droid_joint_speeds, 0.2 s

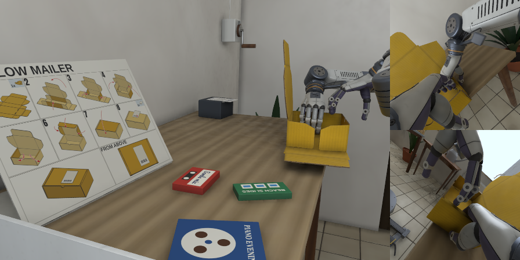R joints 54 34 -52 72 105 -77 -74, 573 -128 799, -1 23 -97, -11 97 23, 3, tips 15 39 122, 20 57 124, 4 57 124, -12 59 120, -28 59 109. L joints 68 4 -81 106 27 -98 80, 478 -118 868, 11 -2 -99, -98 16 -11, 81, tips 15 1 125, 20 -95 125, 4 -95 126, -13 -95 121, -28 -96 107. Torso joints 612. Base. Camera 483 1091 1079, 40 -89 -24, -91 -41 0

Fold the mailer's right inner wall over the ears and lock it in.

[0.00, 0.00, 0.00, 0.00, 0.00, 0.00, 0.00, 1.00, -0.001, -0.014, 0.008, 0.000, 0.010, 0.004, 0.000, 0.000, 0.000, 0.000, 0.000, 0.000, 0.000, 0.000, 0.000, 0.01, 0.00, 0.01, 0.00, 0.01, -0.01, 0.00, 0.18, 0.000, -0.011, 0.000, 0.001, 0.016, 0.001, 0.000, 0.010, 0.000, 0.000, 0.016, -0.001, 0.000, 0.010, 0.005, 0.000, 0.000, 0.000, 0.00]
